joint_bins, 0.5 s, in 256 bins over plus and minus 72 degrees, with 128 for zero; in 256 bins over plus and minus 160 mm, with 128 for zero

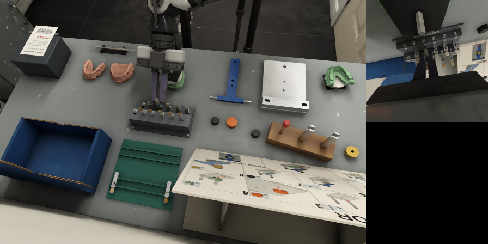R joints -32 104 106 135 143 75 73, 689 -216 66, 74 -17 -65, 20 98 -2, 8. Torso joints 646. Base. Camera 1018 -112 609, -42 -7 -90, 2 100 -9

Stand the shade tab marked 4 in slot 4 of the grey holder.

128 127 129 128 129 128 128 0 128 128 128 128
